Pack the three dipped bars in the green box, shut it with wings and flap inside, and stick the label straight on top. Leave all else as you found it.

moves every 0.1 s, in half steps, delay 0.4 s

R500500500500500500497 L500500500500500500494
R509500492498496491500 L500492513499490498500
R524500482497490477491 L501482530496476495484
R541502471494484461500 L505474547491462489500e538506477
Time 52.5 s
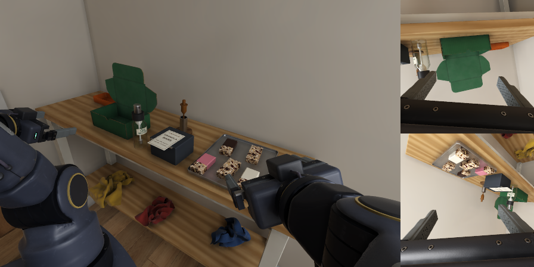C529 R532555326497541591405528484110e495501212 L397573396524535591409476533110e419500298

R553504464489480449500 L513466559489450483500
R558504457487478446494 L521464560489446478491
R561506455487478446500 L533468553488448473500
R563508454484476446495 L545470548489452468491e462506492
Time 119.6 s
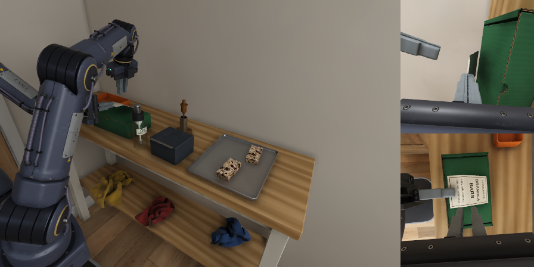C529 R424570458479595521549492587013e432526367 L415582456548514586493599488000e327522412

R499528498 L496512493
L499504496
hold
hold
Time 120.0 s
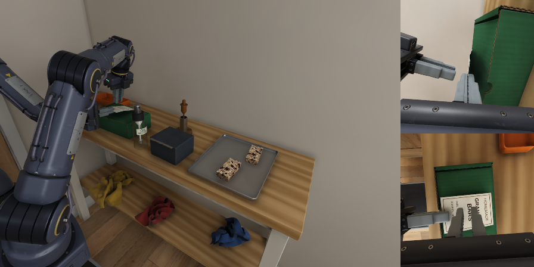C529 R417583466476596517549497587013e429531377 L414588456548514586493599488000e332523414

hold
hold
hold
R500498497
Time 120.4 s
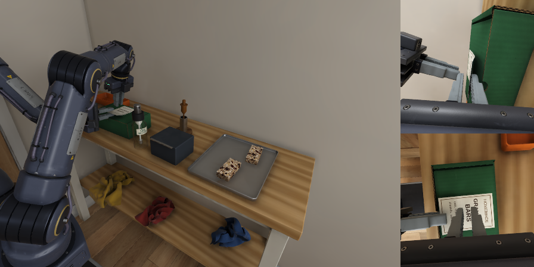C529 R417586465476596517549497587013e430531377 L414589455548514586493599488013e333524415

hold
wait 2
R500516497
R500532497
R500536497
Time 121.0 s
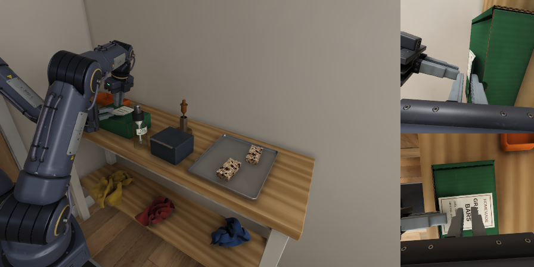C529 R417585465476596517549496587013e430531377 L414589455548514586493599488013e333524415

R499532498
R499522498
R500514497 L499498496
R502508499 L492496484
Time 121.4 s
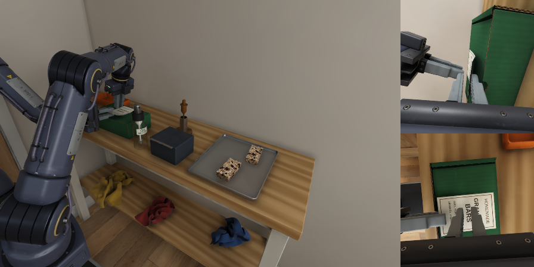C529 R417589465476596517549497587013e430531377 L414589455548514586493599488013e333524415

R502506499 L482490468
R502498499 L476480458496500501500
R502490499499500498535 L472472456491500505500
R499486498 L459466472484500508500
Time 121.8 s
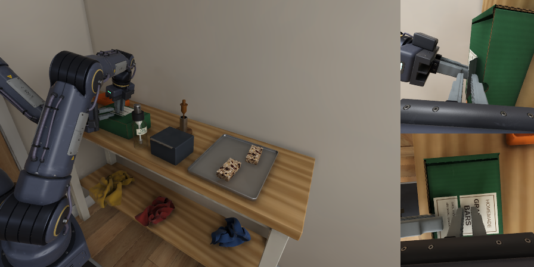C529 R417593465476595518549496587013e430531377 L414589455548514586493599488013e333524415

R497486497 L445464493479500512500
R497494497 L434464518476500515500
R499504498 L433468535474500516500
R500514500 L432468543473500514500
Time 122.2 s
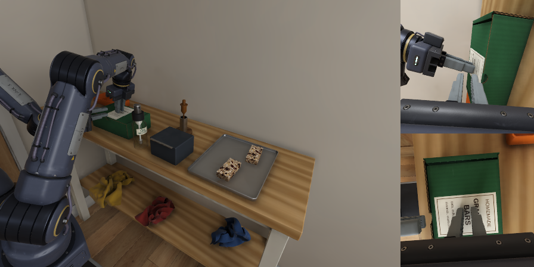C529 R417592465476596517549497587013e430531377 L409585447548519586491598484013e321521408

R502516499 L435470541475500513500
R502510499 L443472534479500512500
L456480526485500510500
R500498497 L476488515489500506500
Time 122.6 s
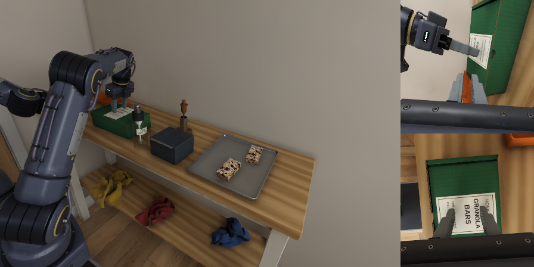C529 R417592465476596517549496587048e430531377 L397579451545536582482593469013e302521399

R500490497500500500538 L489496506
R500486497
R499486498
R499494498
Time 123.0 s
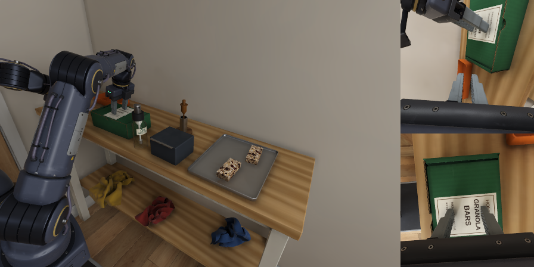C529 R417593465476596517549496587048e430531377 L385573459542552575475586455013e289524389

R500504497
R500512497
R500516497
R500512497
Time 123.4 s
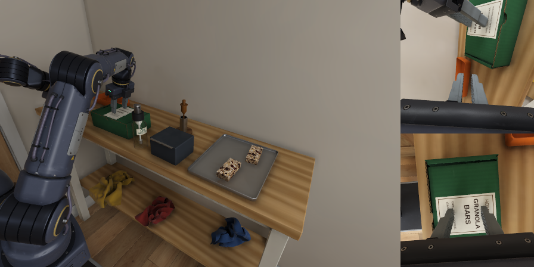C529 R417591465476596517549496587062e430531377 L384573459542553574474585454013e289524389

hold
hold
R502480499e490498500
R503450495
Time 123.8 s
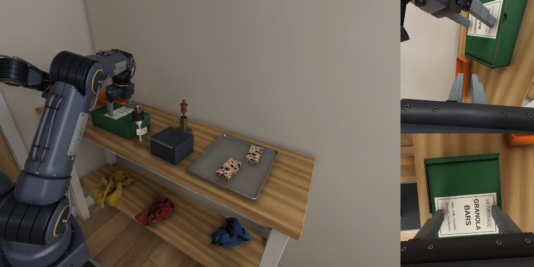C529 R417593465476596517549496587086e431531377 L385573459541553574474585454013e289524389

R514420483
R530412465
R546410452
R551414448
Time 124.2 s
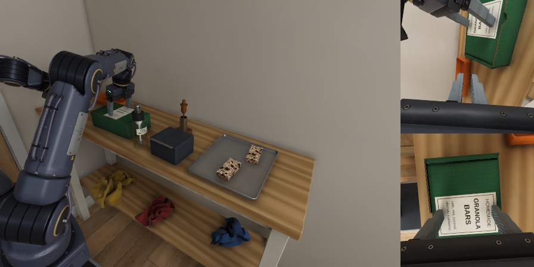C529 R417591465476596517549497587086e430531377 L385574459541553574474585454013e289524389

R546430455
R533446465
R518470480
R505490491
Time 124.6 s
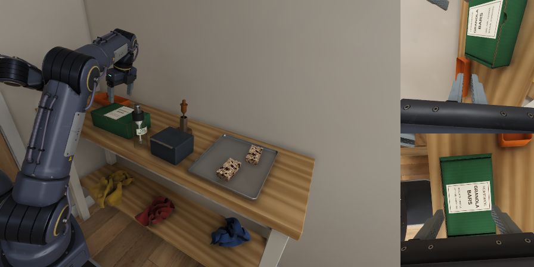C529 R424573458476596517549496587086e431528372 L385573459541553574474585454013e289524389

hold
hold
R499498498
hold
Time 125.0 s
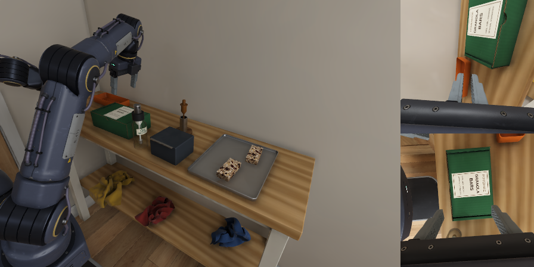C529 R430564452476596517549496587086e433526367 L385573459541553574474585454013e289524389

hold
hold
hold
hold
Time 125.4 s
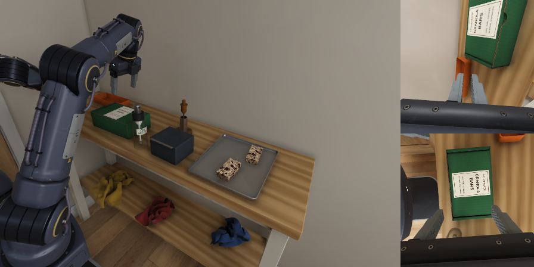C529 R430564452476596517549496587086e433526367 L385573459541553574474585454013e289524389

hold
hold
hold
hold
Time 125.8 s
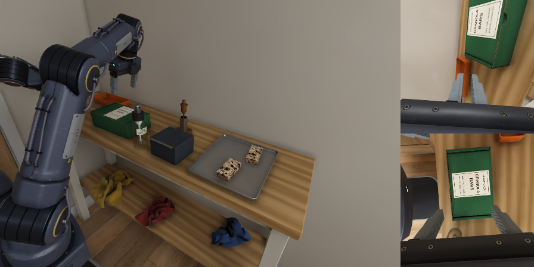C529 R430564452476596517549496587086e433526367 L385573459541553574474585454013e289524389

done
